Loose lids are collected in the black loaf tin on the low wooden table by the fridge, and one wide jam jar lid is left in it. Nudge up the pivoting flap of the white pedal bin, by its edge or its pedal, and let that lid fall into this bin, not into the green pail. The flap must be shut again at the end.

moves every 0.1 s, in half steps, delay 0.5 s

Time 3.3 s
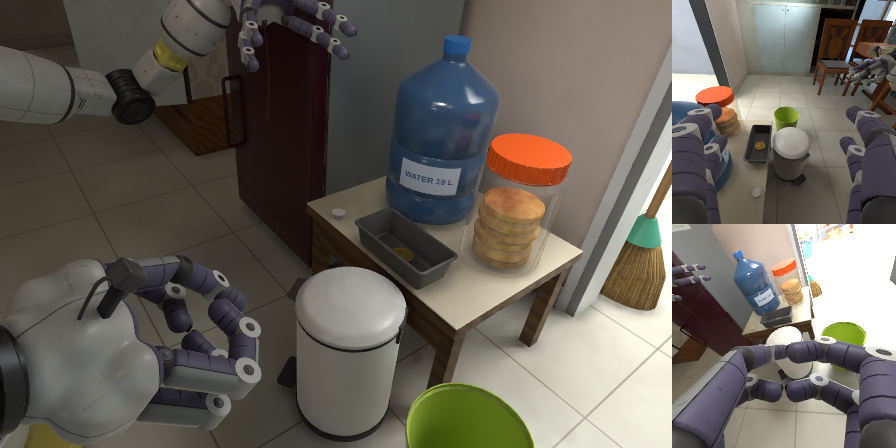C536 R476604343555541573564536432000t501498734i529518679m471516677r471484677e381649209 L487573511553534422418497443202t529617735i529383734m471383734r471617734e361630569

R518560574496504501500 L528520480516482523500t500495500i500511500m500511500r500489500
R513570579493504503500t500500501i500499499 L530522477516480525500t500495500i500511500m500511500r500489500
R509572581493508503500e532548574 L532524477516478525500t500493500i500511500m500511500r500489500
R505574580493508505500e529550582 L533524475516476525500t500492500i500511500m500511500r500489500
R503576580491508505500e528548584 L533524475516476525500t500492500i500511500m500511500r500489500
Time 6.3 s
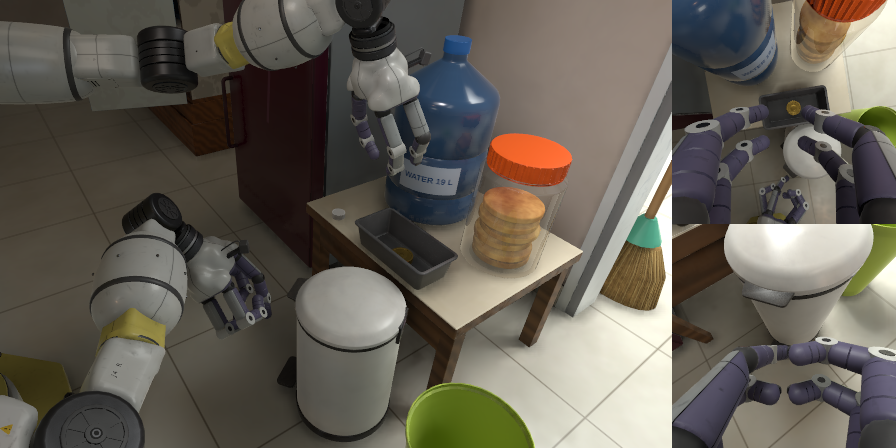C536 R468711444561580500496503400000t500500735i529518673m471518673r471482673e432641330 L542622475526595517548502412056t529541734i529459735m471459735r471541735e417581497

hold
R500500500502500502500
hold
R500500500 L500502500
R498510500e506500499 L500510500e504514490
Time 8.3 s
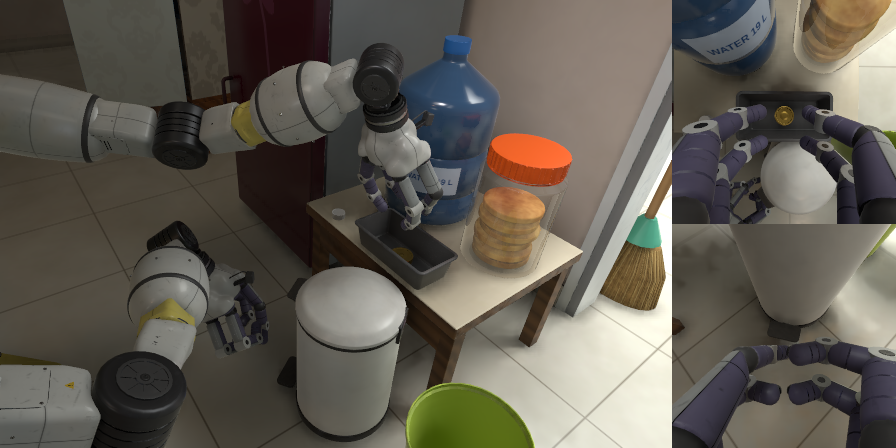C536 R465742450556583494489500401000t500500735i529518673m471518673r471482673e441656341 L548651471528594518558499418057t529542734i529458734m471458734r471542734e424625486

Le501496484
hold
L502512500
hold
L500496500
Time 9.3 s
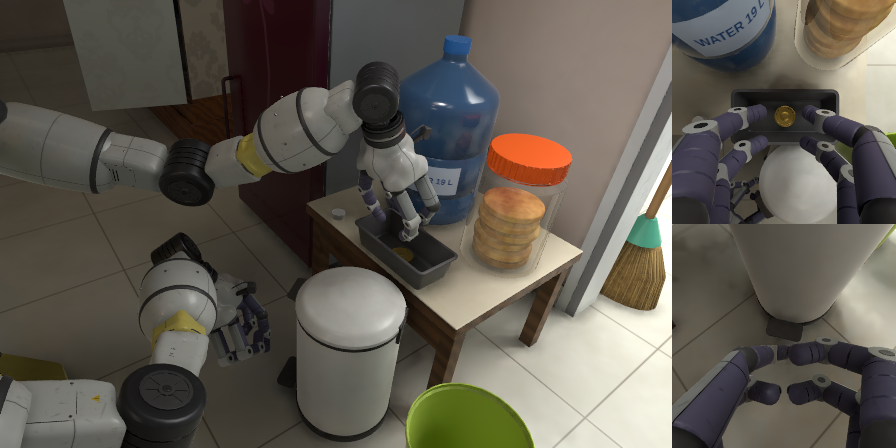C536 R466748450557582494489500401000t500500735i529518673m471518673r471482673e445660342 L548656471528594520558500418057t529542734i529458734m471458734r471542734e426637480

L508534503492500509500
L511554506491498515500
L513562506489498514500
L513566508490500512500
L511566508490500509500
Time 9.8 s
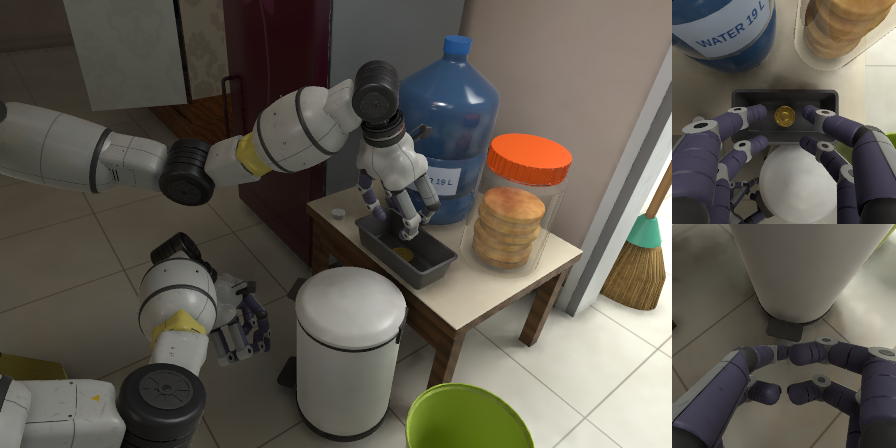C536 R466748450557582494489500401000t500500735i529518673m471518673r471482673e445660342 L548656471528594520558500418057t529542734i529458734m471458734r471542734e426637479

L509554506
L508544503
L506532503
L504520501
L502506500
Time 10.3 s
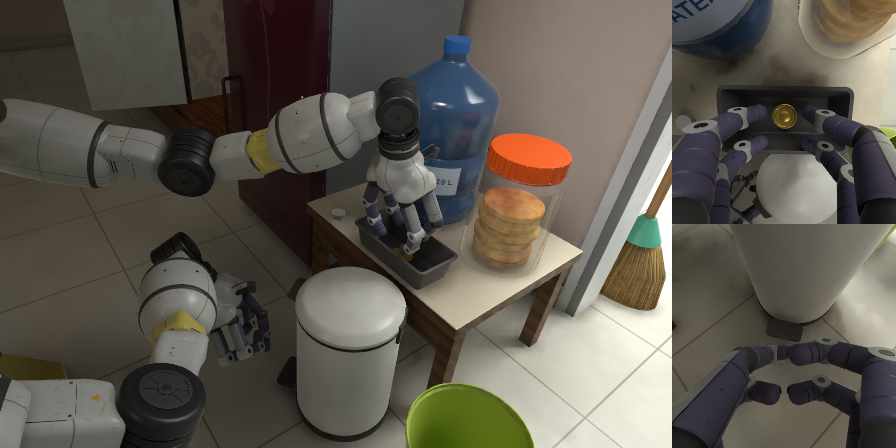C536 R466748450557582494489500401000t500500735i529518673m471518673r471482673e445661342 L550672473514598511559501419057t529542734i529458734m471458734r471542734e428627477

hold
hold
hold
hold
L502504500
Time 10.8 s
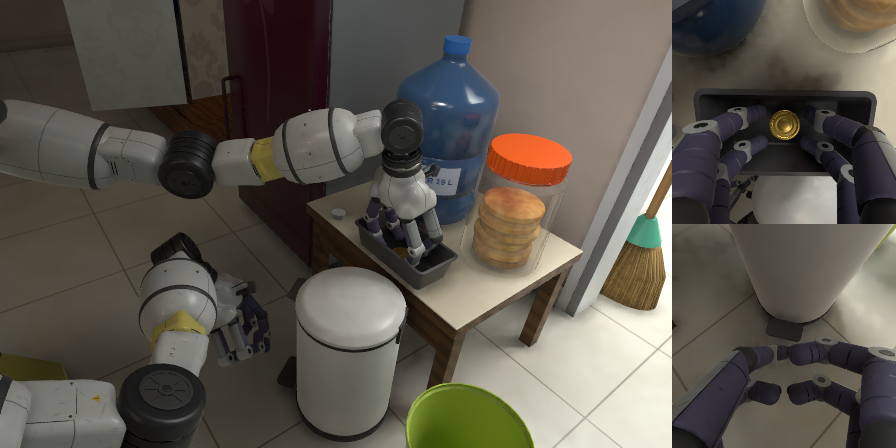C536 R466748450557582494489500401000t500500735i529518673m471518673r471482673e445660342 L552681473514598510559500419057t529542734i529458734m471458734r471542734e427631478

L504510501
L502512500
L502512500
L500500500
hold
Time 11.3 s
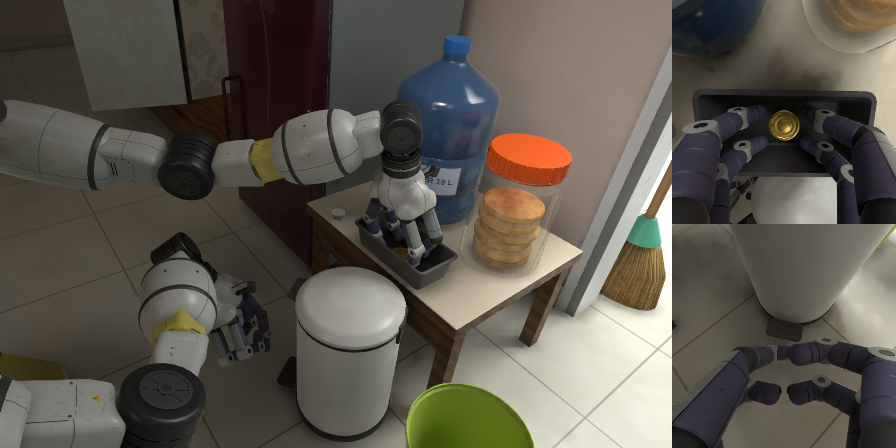C536 R466748450557582494489500401000t500500735i529518673m471518673r471482673e445660342 L552681473514598510559500419057t529542734i529458734m471458734r471542734e427632478

hold
hold
hold
hold
hold
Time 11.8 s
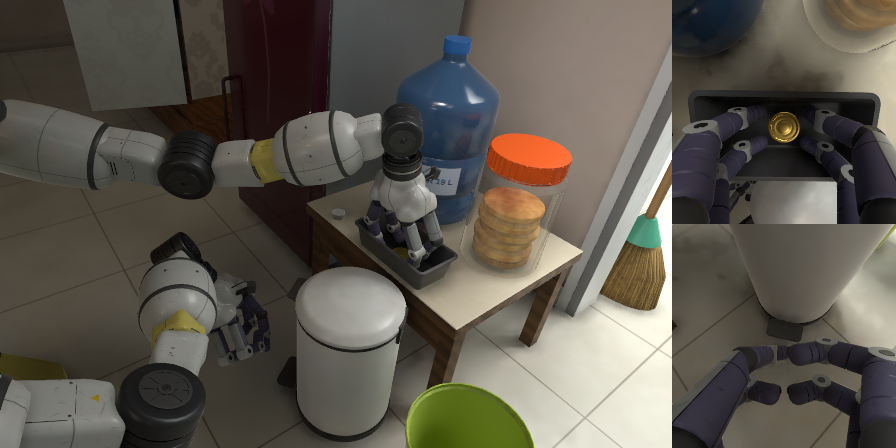C536 R466748450557582494489500401000t500500735i529518673m471518673r471482673e445661342 L552683473514599510559500419057t529542734i529458734m471458734r471542734e427632477

L502502500t500495500i500506500m500505500r500495500
Lt500489500i500512500m500511500r500489500
Lt500489500r500489500
Lt500489500i500512500m500511500r500489500
Lt500489500i500512500m500511500r500489500
Lt500490500i500511500m500511500r500489500
Lt500496500i500505500m500504500r500496500
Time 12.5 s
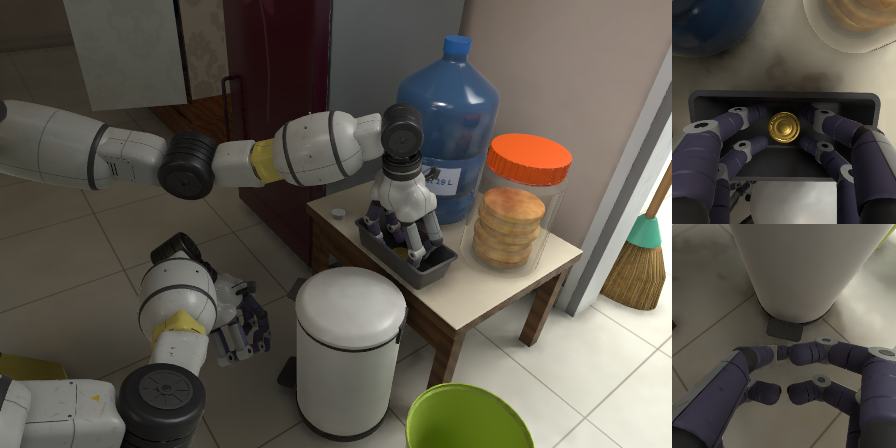C536 R466748450557582494489500401000t500500735i529518673m471518673r471482673e445660342 L552683474514598510559500419048t529537734i529463734m471462734r471537734e427631477

Lt500501500i500502499
Lt500499499i500506497m500504498r500495498
Lt500495498i500510496m500508497r500491497
Lm500508497r500490497
hold
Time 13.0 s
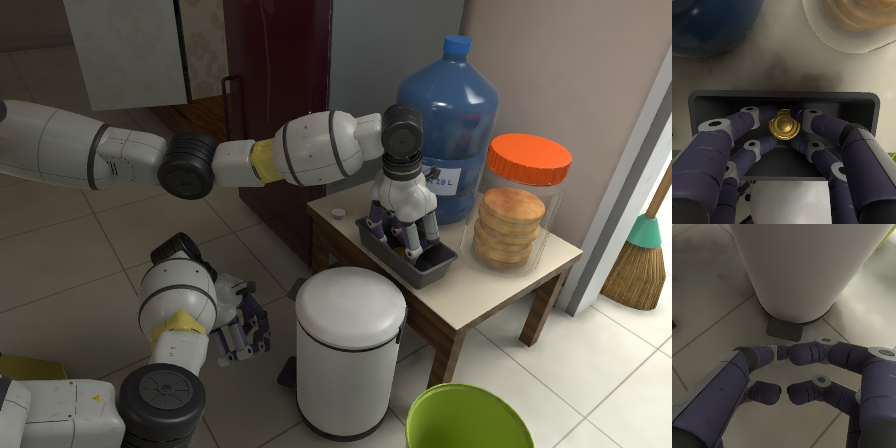C536 R466748450557582494489500401000t500500735i529518673m471518673r471482673e445660342 L552683474514598510559500419019t529521734i529477735m471476735r471525735e427632477

hold
Li500510496r500491497
hold
hold
R504502501e504490503 L504498503
R508504499e508480503 L507494505502500498500
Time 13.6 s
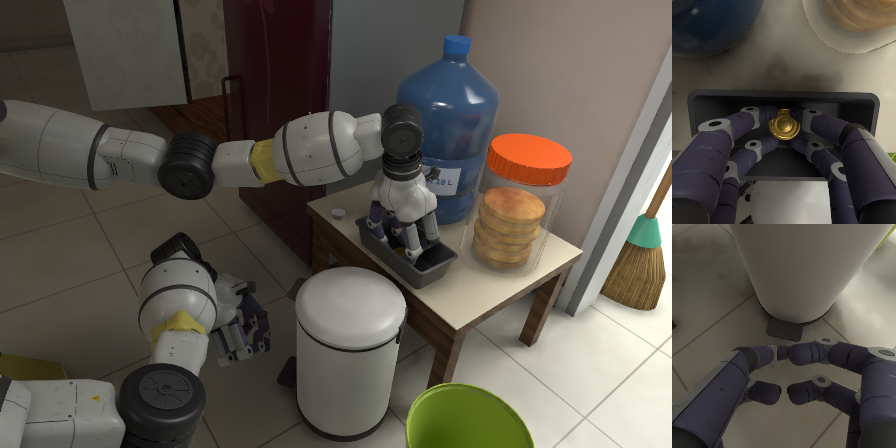C536 R466748450557582494489500401000t500500735i529518673m471518673r471482673e445661342 L552683474514598510559500419019t530521734i529477735m471478733r471524734e427632477

R513508498e508478501 L514492511503500496500
R518510499e508480499 L520494514503500494500
R521512495e507488497 L523496518505500493500
R523512496 L525498519505500493500
R523512496 L524498516505500493500
R523512498 L516496511503500494500
R521514497500498500500 L508490503
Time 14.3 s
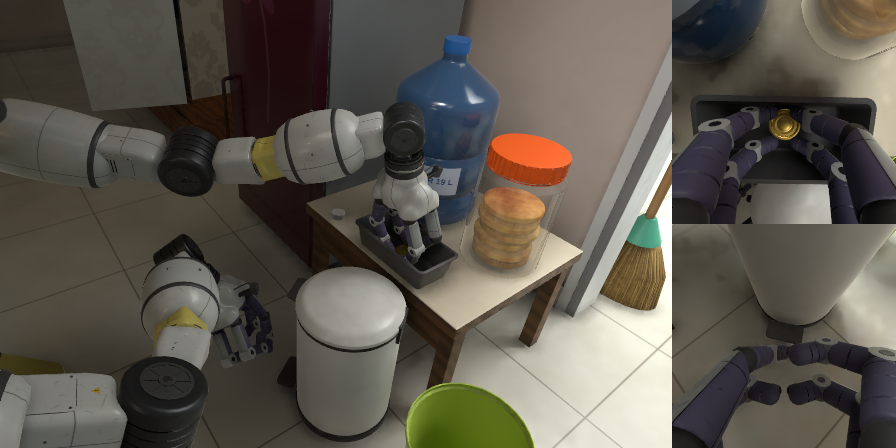C536 R469750450557582494489500401000t500500735i529518673m471518673r471482673e446656343 L555682476516598511559500419019t530521734i529477735m471478733r471524734e428628477

R521514497 L500480498
R521514497 L493458493
R521516497 L486440489
R519518497 L482424489500502498500
R514520498 L479422490500504498500
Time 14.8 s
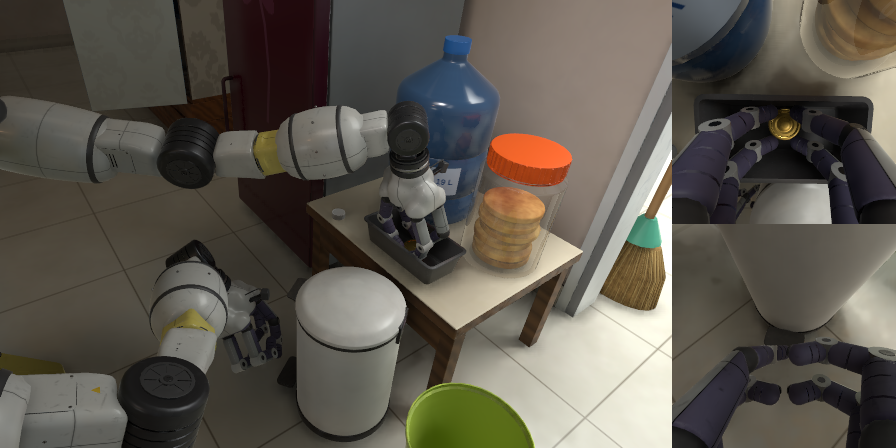C536 R475754449556582493489499401000t500500735i529518673m471518673r471482673e447656342 L560681479520597515559500419019t530521734i529477735m471478733r471524734e428624477

R511520498 L474444500496510497500
R508518499 L466470508495516495500
R506518501 L456492521493518495500
R502516500 L445498527493520493500
R502508500 L433498533493522493500e468592559
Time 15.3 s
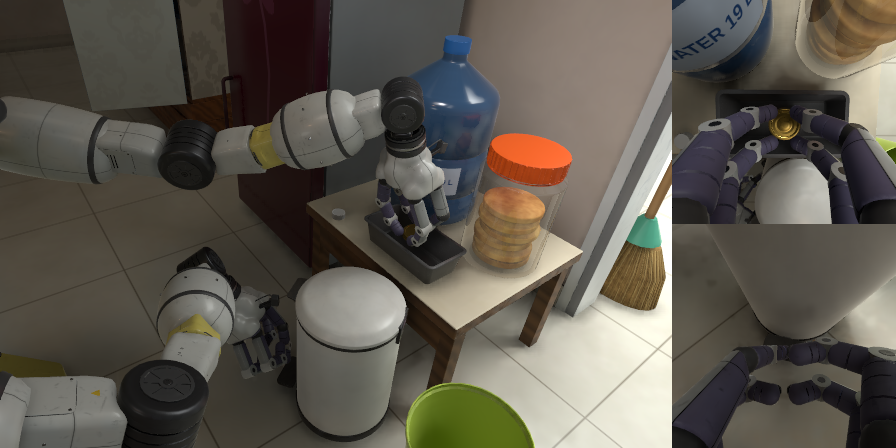C536 R481758448556582494490499401000t500500735i529518673m471518673r471482673e447658341 L556664477523596515557498418019t530521734i529477735m471478733r471524734e428626479

R502514500 L425506534493522493500e461590560
R502526498 L419514535493524491500
R500532500500500498500 L428514528495524491500
R498536498 L449512516495522493500
R499544494t499496502 L471510503496516497500
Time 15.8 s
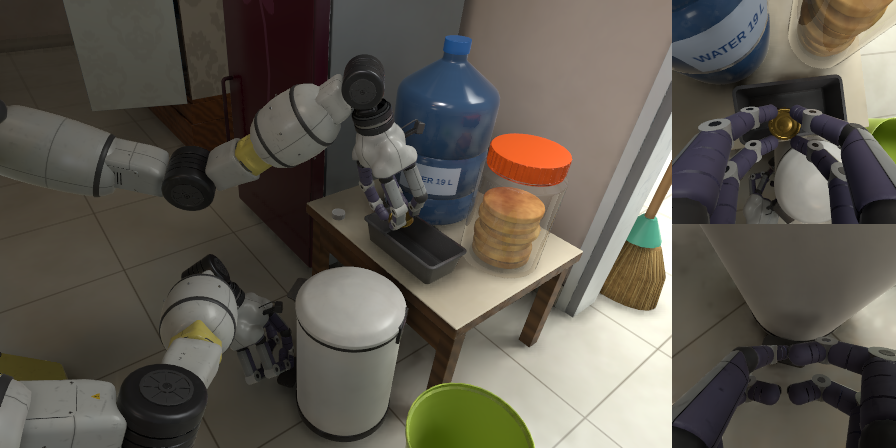C536 R482762448557582494490500401000t500500735i529518673m471518673r471482673e446660341 L543658481535593505541489409019t530521734i529477735m471478733r471524734e421652492

R499548492t498494503 L490508500498510502500
R499544492t498493503 L498502498497506504500
R499538492t497492504
R499528492t497492504
Rt497492503 L500500500
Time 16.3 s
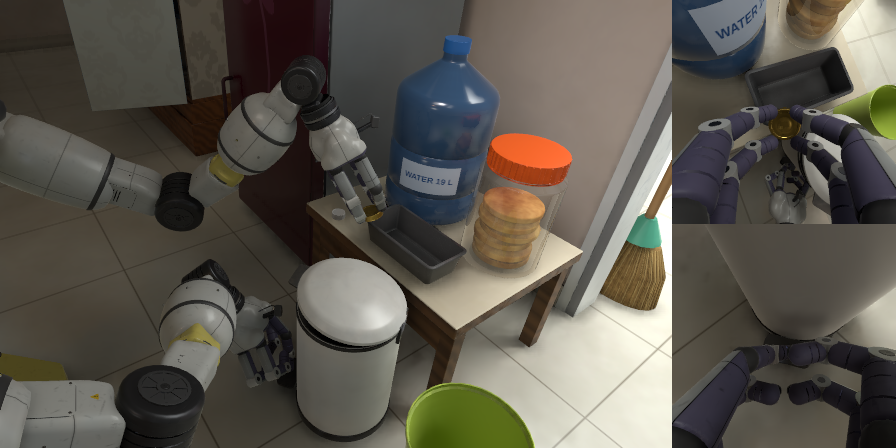C536 R482767450558582495490501401000t502505732i529518673m471518673r471482673e444662342 L527660486547588493520482404019t530521734i529477735m471478733r471524734e409674502

Rt497491503
hold
Rt496487505
Rt497496502
Rt497491503 L498502498
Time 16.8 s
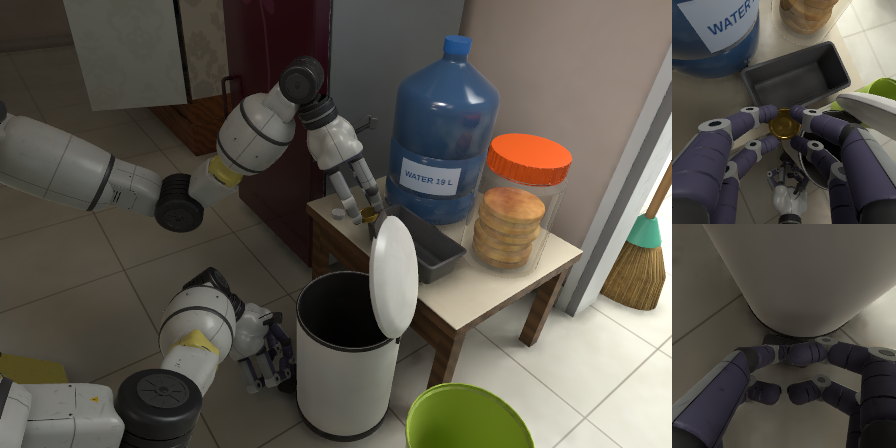C536 R482772449558581494490500401000t501503734i529518673m471518673r471482673e443664342 L527661486546588491517481403019t530521734i529477735m471478733r471524734e410673502

R498520498t498498500 L496506485
Rt498497500 L491512468
Rt498489503 L481522444
Rt498489502 L476530427e485534467
Rt498491502 L474534414e482536462
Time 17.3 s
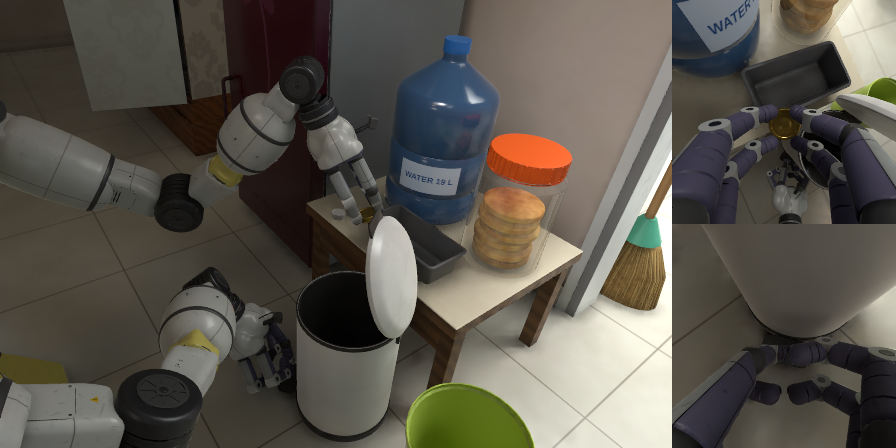C536 R482771449558581494490500401000t500502734i529518673m471518673r471482673e443664342 L527661486546589491518481403019t530521734i529477735m471478733r471524734e410674502

Rt498491502 L472536412
Rt498486503 L470534412500500500500
Rt498487503 L470536414
Rt497484504 L472536414
Rt497487504 L475532421e486522461
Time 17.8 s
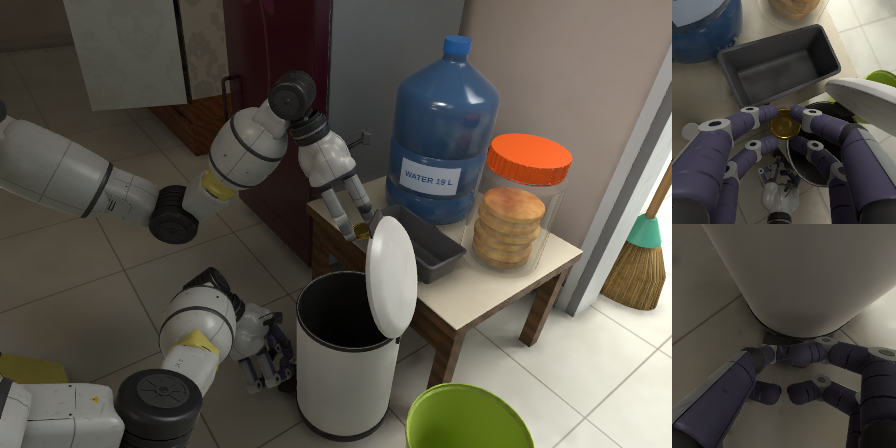C536 R482772449558581494490500401000t500501733i529518673m471518673r471482673e443664342 L522667470546588491518481403019t530521734i529477735m471478733r471524734e407681494

L479526433e489516470
Rt497487504 L482522448
L488516465
Rt498487504 L493508481t500496498i500509496r500492497
Rt498487504 Lt500502499i500503497m500500499r500498498
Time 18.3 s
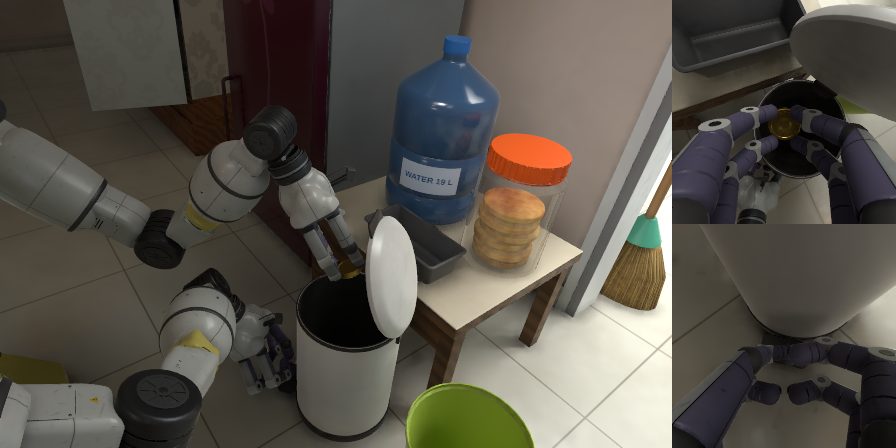C536 R482772448558581494490500401000t500498732i529518673m471518673r471482673e443664342 L514676447547588492518482403019t530521734i529477735m471478733r471524734e401690482

Lt500510501i500493500m500491501r500506500
Lt500514501i500488500m500487501r500511500
Rt498487505 Lt500512501i500487501m500486502r500511501
Lm500492501r500507501
Li500497500m500497500
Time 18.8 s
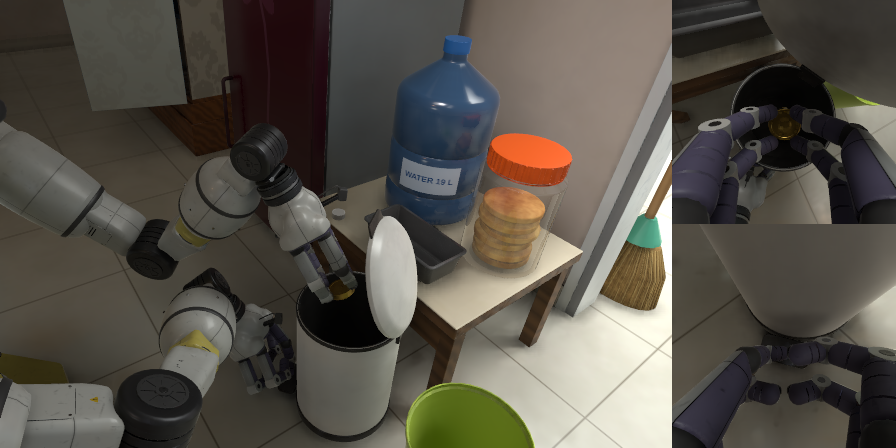C536 R482772448558582494490500401000t500496732i529518673m471518673r471482673e443664342 L510679438547588492518482403019t530521733i529477734m471478733r471525734e399693477

Rt499488504
Rt499489504
hold
Rt499488505
hold
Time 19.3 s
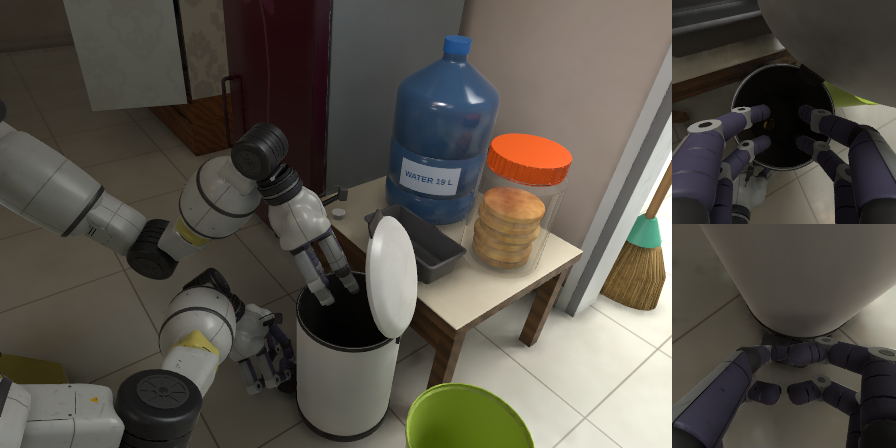C536 R482772448558582494490500401000t500495733i529518673m471518673r471482673e443664342 L510679438546588491518481403046t530536734i529463735m471464735r471536735e399693477

hold
Rt499488504
Rt498489504
Rt498488504 L500504500
Rt498489505
Rt499490504
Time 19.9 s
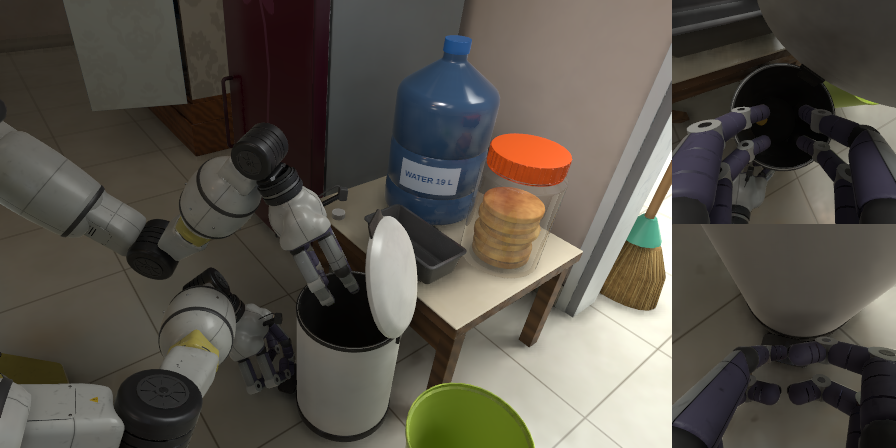C536 R482772448557582494490500401000t501495733i529518673m471518673r471482673e443664342 L510679438546588491518481403046t530536734i529464735m471464734r471536735e399693477

hold
Rt499489504 L502502500
Rt498488505 Lt500503500i500498500m500498500r500502500
Rt498490504 L497498508t500512500i500488500m500488500r500512500
Rt498486506 L490492521498502500500
Rt499491504 L481484541494502497500i500491500m500491500e494504558
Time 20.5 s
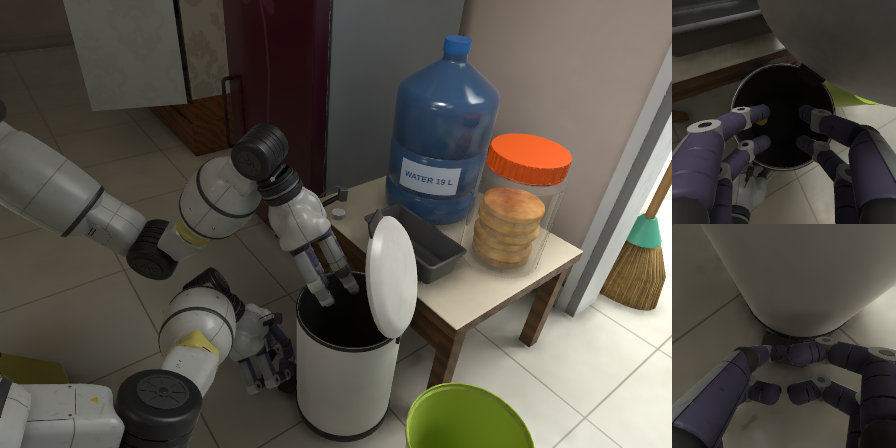C536 R482772448557582494490500401000t501495733i529518673m471518673r471482673e443664342 L510680438546588491518481403046t530536734i529464735m471464734r471536735e399693477

L471476564490504496500e491502600
L464468579489506496500e485498609
Rt499490503 L462466583486506498500e481498602
R500510498 L459464584488506498500e478496594
R500504498t499493503 L461468587488506498500e474490605
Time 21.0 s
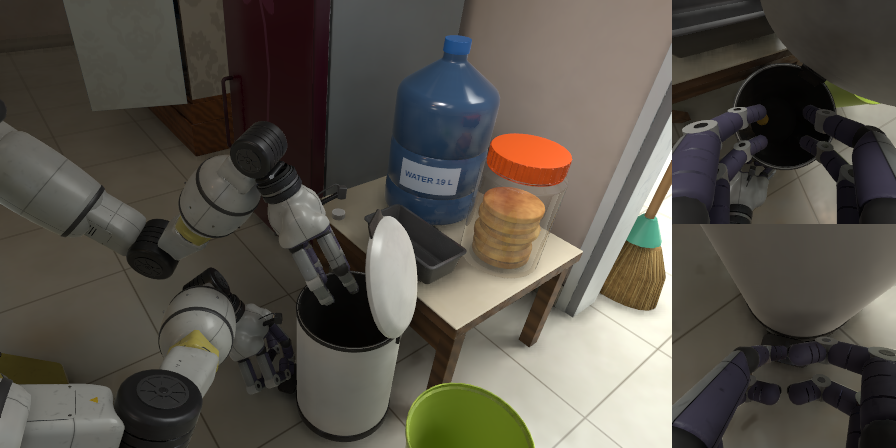C536 R482772448557582494490500401000t500495733i529518673m471518673r471482673e443664342 L509678441547588490517480403067t530547734i529454735m471454735r471546735e399693483

R502494500t499492504 L463466583488506498500e468476628
R502488500t499495503 L463466583488506498500e460464641
R502484500 L462464583488506498500e455470620
R500484500t500502499 L459464586488508498500t500501500i500499500m500499500r500501500e456488582
R500488500t501503499 L462470579488508498500t500513500i500487500m500487500r500513500e455490571
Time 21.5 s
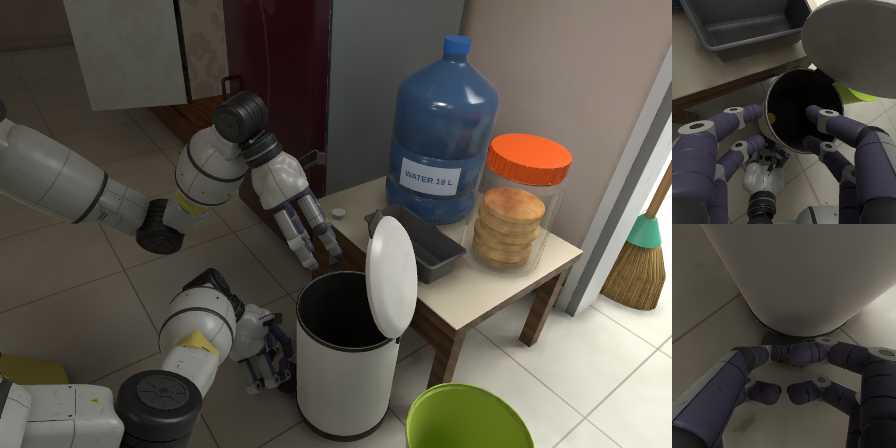C536 R482772448557582495490500401000t501494733i529518673m471518673r471482673e443664342 L499669462551584480512471405070t530548734i529452735m471452735r471548735e392694512

R500488498t501502499 L467472572488506498500t500525500i500475500m500475500r500525500e448474591
R500488500t501502500 L474478556t500534500i500465500m500465500r500534500e453468585
R500490500t501507498 L482486535496502499500t500536500i500462500m500462500r500538500e466474559
R498492500t500509497 L493494517t500535500i500462499m500462499r500538499e480486531
R498492500t499507499 L499500508498500502500t500530501i500471500m500471500r500530500e494496511
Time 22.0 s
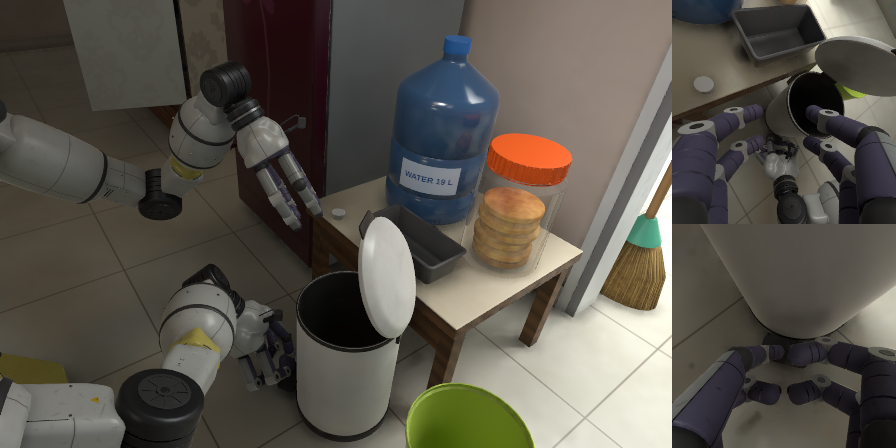C536 R482768448557582495490501400004t500489736i529518673m471518673r471482673e445662341 L488659484554579470505461408071t530548734i529452735m471452735r471548735e380688540

R500484502t499503501 Li500478499m500478499r500522499
R500476500 Lt500510500
R490454496 Lt500507499
R475436492
R452432484 Lt500501499
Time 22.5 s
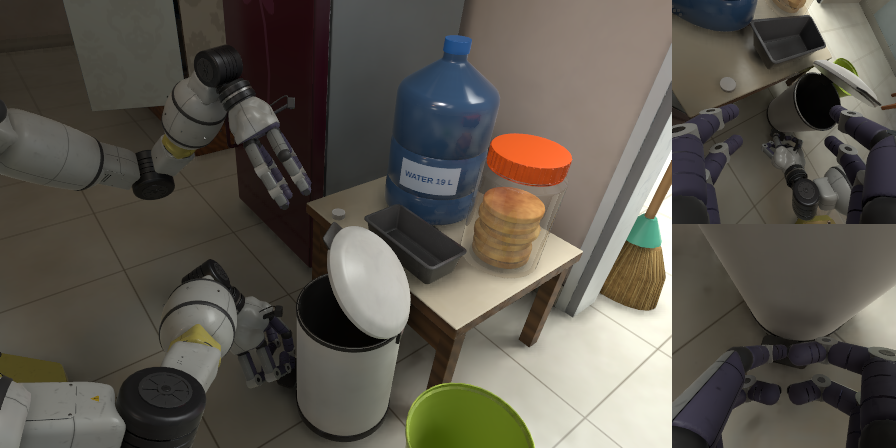C536 R482765448557582495490500401000t501498733i529518673m471518673r471482673e445660341 L484654494554577465503457410175t530600735i529400735m471400735r471600735e373683554

R435442475
R430452472
R435458475e511460506
R452468482e512450514
R469480489e506470513
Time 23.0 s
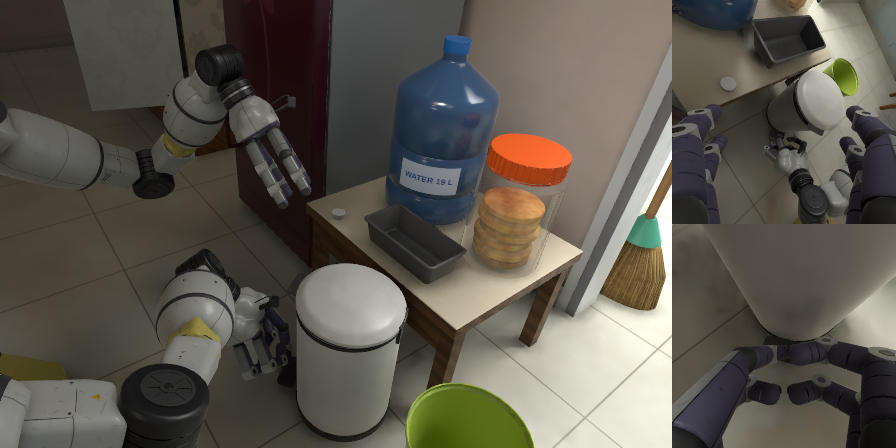C536 R478752447558582495491501400000t500500735i529518673m471518673r471482673e449655337 L483654494554577465503456410202t530619735i529383734m471383734r471617735e373683554

R483494493
L500500500
R498498500
hold
R500502500
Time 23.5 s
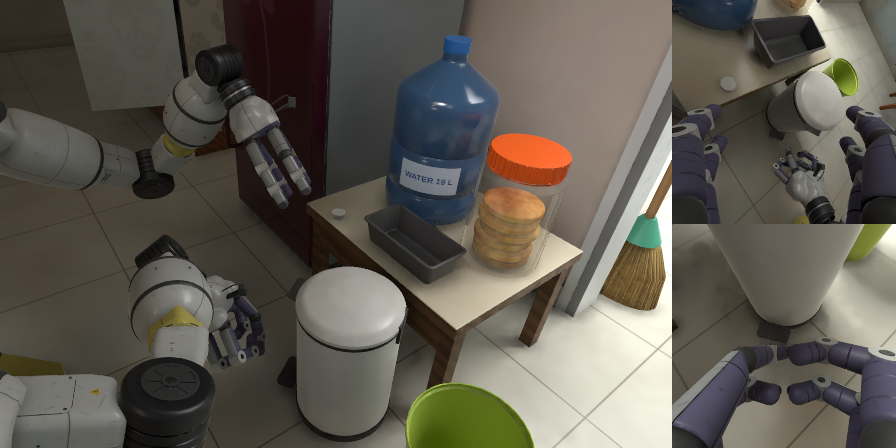C536 R462740441558581496491502400000t500500735i529518673m471518673r471482673e452646336 L483654494554577465503456410202t530617734i529383734m471383734r471617735e372683554

hold
Rt500499501i500500502m500500502r500500502
Rt505480507i500506520m500507520r500494520
Rt514442512i500535551m500535551r500465551
Rt522409506i500576559m500576559r500424559
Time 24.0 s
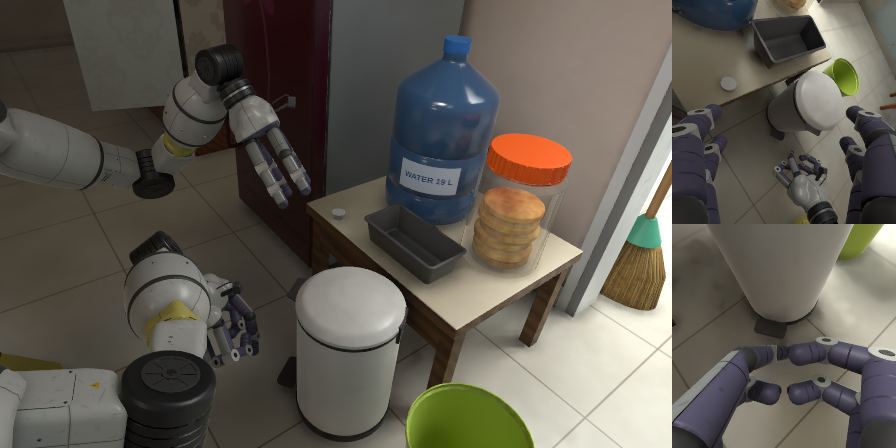C536 R460739440557582494490500401000t500500735i529518673m471518673r471482673e452646337 L483654494554577465503457410202t530617734i529383734m471383734r471617735e373683554

Rt521409494i500583540m500583540r500417540
Rt514442489r500442512
Rt508472490i500531498m500531498r500469498
hold
Rt502496498
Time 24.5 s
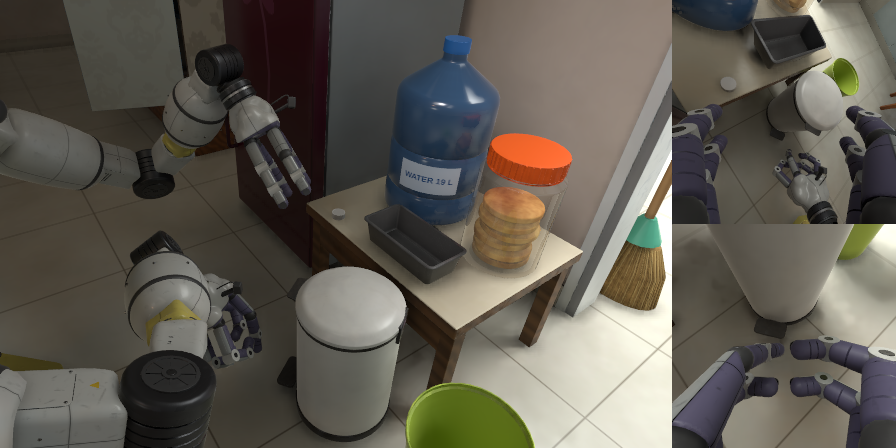C536 R461740440557582494490500401049t509462745i529536710m471536710r471464711e452646337 L483654494554577465503457410202t530617734i529383734m471383734r471617735e373683554

hold
hold
hold
hold
hold
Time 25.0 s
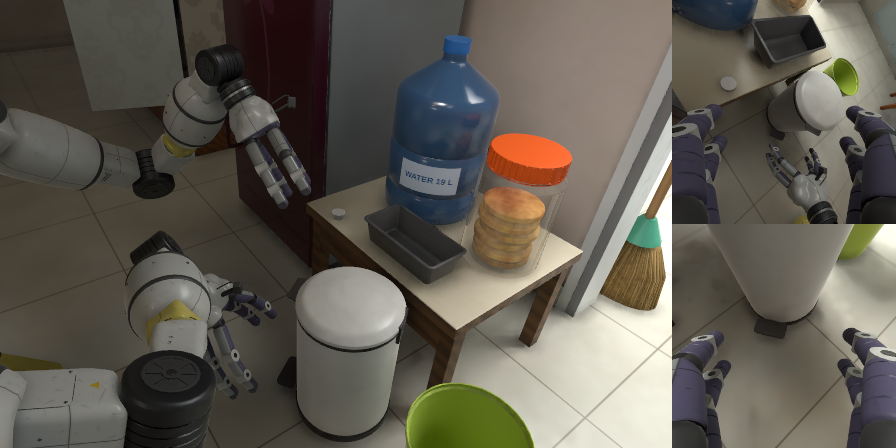C536 R461740440557582494490500401202t529384735i529615735m471615735r471384735e452646337 L483654494554577465503457410202t530617734i529383734m471383734r471617735e373683554

hold
hold
hold
hold
hold
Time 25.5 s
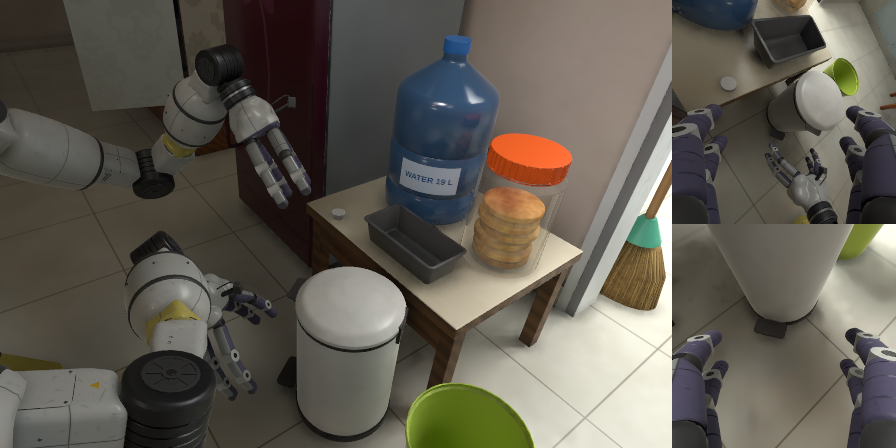C536 R461740440557582494490500401202t529383734i529616735m471616735r471383735e452646337 L483654494554577465503457410202t530617734i529383734m471383734r471617735e373683554

hold
hold
hold
hold
hold
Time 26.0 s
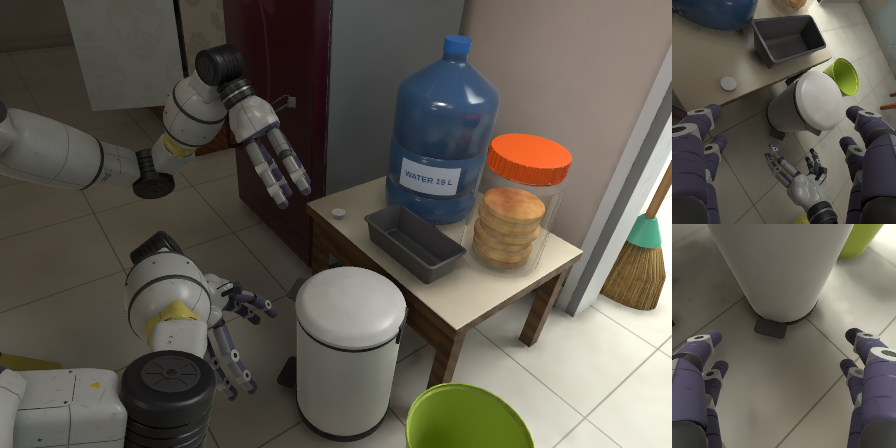C536 R461740440557582494490500401202t529383734i529616735m471616735r471383735e452646337 L483654494554577465503457410202t530617734i529383734m471383734r471617735e373683554

done
